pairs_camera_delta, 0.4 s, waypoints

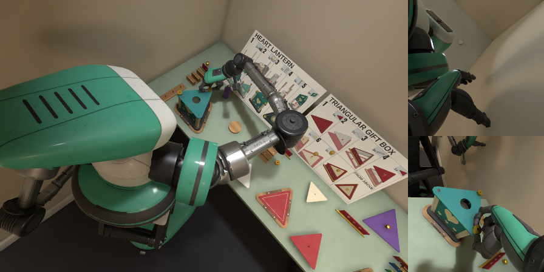R 26 -210 978, -11 38 92, -99 -10 -7, 4, tips 11 33 107, 24 61 108, 7 44 71, -10 40 65, -21 40 58. L -484 -137 772, -46 -84 -29, -68 12 73, 96, tips 15 12 123, 21 -106 124, 4 -106 125, -13 -107 122, -28 -104 102. Base. Camera 945, 10 -38 -92

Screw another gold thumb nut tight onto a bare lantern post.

R: position x=-1 y=+0 z=+0 grip=-4 thumb thumb_x=+10 thumb_y=+3 thumb_z=-2 index index_x=-5 index_y=-4 index_z=-2 middle middle_x=+0 middle_y=+0 middle_z=+0 ring ring_x=+0 ring_y=+0 ring_z=-1 little little_x=+0 little_y=+0 little_z=+0 | L: position x=+0 y=+0 z=+0 rotation rx=-0.2 ry=+0.4 rz=+0.1 thumb thumb_x=+0 thumb_y=+0 thumb_z=+0 | base forward=+0 left=+0 turn_left=+0.0
